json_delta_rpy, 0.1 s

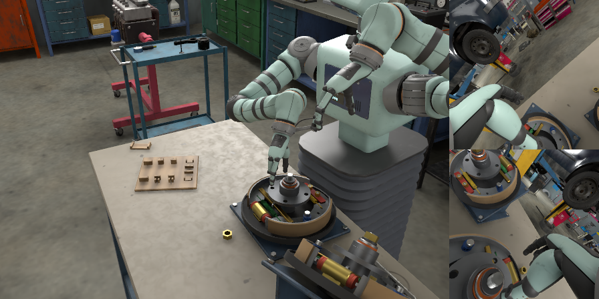R 424 87 170, 1 6 -100, 92 40 3, 44, tips 13 0 105, 13 77 105, 5 36 63. L 444 280 434, 1 0 -100, -100 0 -1, 81, tips 13 10 103, 18 -89 104, 3 -90 105. Base. Camera 1031 804 814, -45 -73 -51, -84 54 -3

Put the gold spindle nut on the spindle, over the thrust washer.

{"right": {"position": {"x": 19.9, "y": -4.6, "z": -10.1}, "rotation": {"roll": -0.5, "pitch": 0.1, "yaw": 0.5}, "grip": 0.37, "thumb": {"thumb_x": 0.1, "thumb_y": 3.5, "thumb_z": 0.2}, "index": {"index_x": 0.0, "index_y": -3.4, "index_z": -0.1}}}
